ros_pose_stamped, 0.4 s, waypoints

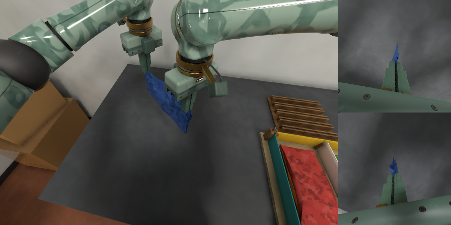R 414 -48 222, 0 0 -100, -59 81 0, 2. L 586 78 221, -1 0 -100, 58 -81 -1, 2. Base. Head 0 52. Camera 161 0 518, 62 0 -79, 0 -100 0
right_pose: {position: {x: 0.4139, y: -0.0483, z: 0.2219}, orientation: {x: -0.308, y: 0.952, z: -0.001, w: 0.000}}
right_gripper: {position: 0.0022}
left_pose: {position: {x: 0.5856, y: 0.0780, z: 0.2206}, orientation: {x: -0.952, y: -0.307, z: 0.003, w: 0.002}}
left_gripper: {position: 0.0022}
base: {forward: 0.0000, left: 0.0000, turn_left: 0.000}
head: {pan: -0.001, tilt: 0.906}

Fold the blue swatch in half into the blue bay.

right_pose: {position: {x: 0.3974, y: -0.0486, z: 0.2217}, orientation: {x: -0.275, y: 0.962, z: 0.001, w: -0.004}}
right_gripper: {position: 0.0012}
left_pose: {position: {x: 0.5779, y: 0.0650, z: 0.2207}, orientation: {x: -0.962, y: -0.272, z: 0.004, w: 0.002}}
left_gripper: {position: 0.0000}
base: {forward: 0.0002, left: 0.0006, turn_left: 0.001}
